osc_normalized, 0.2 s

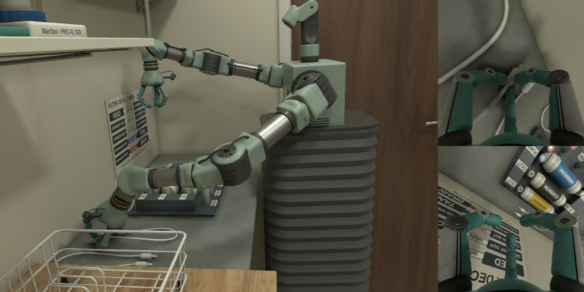R 624 -137 316, 0 0 -100, 0 100 0, 32, tips 0 -25 133, 21 12 133, -21 12 133. L 715 389 11, 58 -8 -81, 80 -10 58, 12, tips 0 14 129, 11 -9 131, -11 -9 131. Base. Camera 270 1345 552, 7 -96 -27, -100 -5 -6

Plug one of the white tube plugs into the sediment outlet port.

[0.003, 0.001, -0.001, 0.000, 0.000, 0.000, 0.54, 0.000, 0.000, 0.000, 0.000, 0.000, 0.000, 0.000, 0.000, 0.000, 0.002, 0.000, -0.002, 0.000, 0.000, 0.000, 0.76, 0.000, 0.018, 0.000, 0.018, -0.011, 0.001, -0.017, -0.010, 0.004, 0.000, 0.000, 0.000]
